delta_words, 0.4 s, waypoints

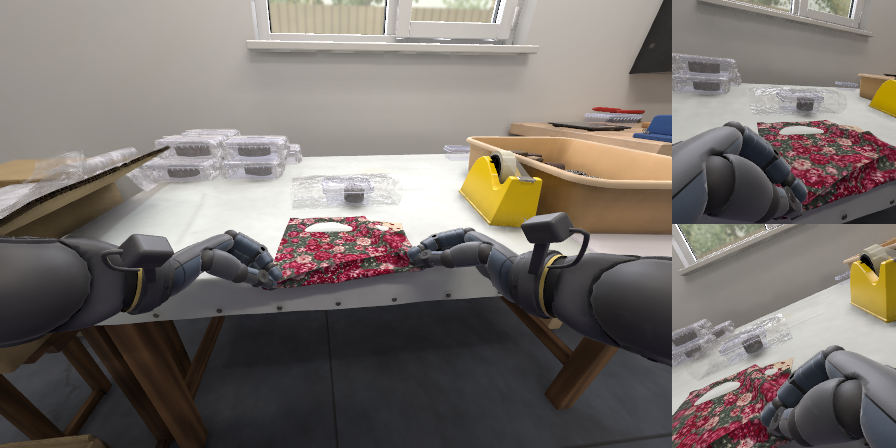R 117 202 279, -82 46 33, 38 1 93, 0, tips 18 40 106, 26 42 107, 7 42 107. L -91 214 255, 73 67 15, 9 13 -99, 0, tips 16 -36 107, 26 -42 107, 7 -42 107. Head -6 27. Camera 989, 0 46 89, 100 0 0

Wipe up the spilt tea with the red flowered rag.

R left 2 up 15 away 16t504532481i500477484m500486491 L left 1 up 18 away 17 tipaway 0t506462480i500524484m500515492
